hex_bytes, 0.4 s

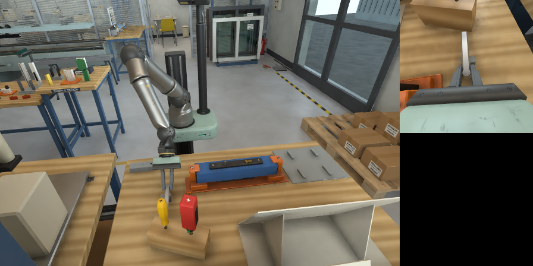R -155 675 644, 3 71 -70, -100 0 -4, 20. Base. Camera 716, -2 54 84, 100 4 0

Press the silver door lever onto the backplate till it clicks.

9237F36D6800800800FFF800800800
